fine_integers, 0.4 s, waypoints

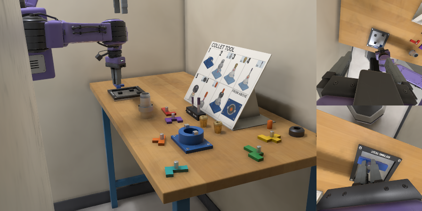R 454 130 946, -1 -1 -100, -39 92 0, 12. L 542 241 1272, 0 0 -100, 0 -100 0, 94. Base. Camera -38 -1352 1333, 41 85 -32, 89 -44 -4
45379,13039,94638,6203,-30690,74,1195,54163,24081,127237,-31405,-38,-49,9400,0,0,0

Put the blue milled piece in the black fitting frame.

45441,13327,91088,6324,-30744,38,0,54143,23983,127256,-31408,-31,-48,9400,0,0,0
